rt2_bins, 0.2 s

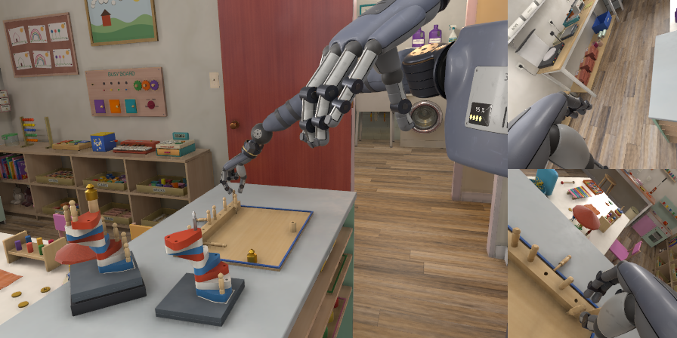R 411 -760 100, 0 0 -100, 86 -50 0, 20, tips 15 29 124, 23 64 125, 6 64 125, -10 40 66, -21 39 59. L 519 178 466, 0 0 -100, -100 0 0, 96, tips 15 12 123, 21 -106 124, 4 -106 125, -13 -107 122, -28 -104 102. Base. Camera 760 546 541, -30 -92 -26, -95 32 -5

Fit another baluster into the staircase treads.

0 128 128 117 128 128 128 204 128 128 128 128 128 128 128 128 128 128 128 128 128 128 128 128 128 128 128 128 128 0 128 128 128 128 128 128 128 128 128 128 128 128 128 128 128 128 128 128
